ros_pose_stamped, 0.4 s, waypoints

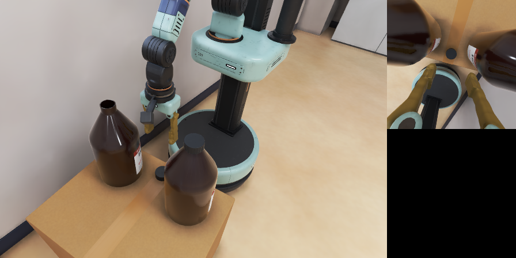R 391 34 532, 1 0 -100, 15 -99 0, 60. Camera 721 352 975, -61 -40 -68, -60 80 7
pose: {position: {x: 0.3908, y: 0.0342, z: 0.5322}, orientation: {x: -0.997, y: -0.073, z: -0.006, w: 0.000}}
gripper: {position: 0.0605}

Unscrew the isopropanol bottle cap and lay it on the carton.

pose: {position: {x: 0.3904, y: 0.0342, z: 0.6224}, orientation: {x: -0.997, y: -0.073, z: -0.001, w: -0.001}}
gripper: {position: 0.1000}
